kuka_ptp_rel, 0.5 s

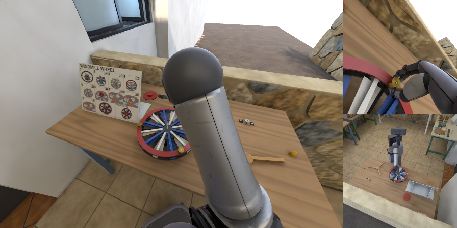R joints 145 -7 -17 103 -34 -25 83, 523 -297 88, 0 1 -100, 49 -87 -1, 16, tips 12 24 104, 21 53 105, 5 52 105, -8 36 47. Torso joints 686. Base. Head -26 46. Camera 123 -37 540, 63 -30 -72, -43 -90 0

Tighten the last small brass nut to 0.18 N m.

PTP_REL {A1 -3.58, A2 -2.61, A3 -0.94, A4 -5.86, A5 7.14, A6 -11.11, A7 7.64}
GRIP(1.1)
SET_thumb({thumb_x 2.6, thumb_y 4.9, thumb_z -3.5})
SET_index({index_x -0.6, index_y -2.5, index_z -1.4})
SET_middle({middle_x -0.5, middle_y -1.7, middle_z 0.2})
SET_ring({ring_x 0.0, ring_y 1.4, ring_z -0.2})
